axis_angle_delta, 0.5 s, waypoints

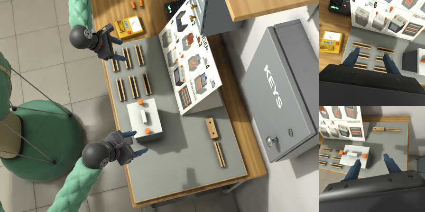R 714 -350 247, 62 32 -72, 46 -89 0, 66. L 673 64 191, 63 8 -78, 12 -99 0, 69. Camera 795 -670 1499, 1 34 -94, 99 -11 -3

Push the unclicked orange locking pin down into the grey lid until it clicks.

right position: 0.8 11.8 -1.7; rotation: -0.01 0.00 -1.00 15.8; gripper: 4.1
left position: 0.1 0.0 0.0
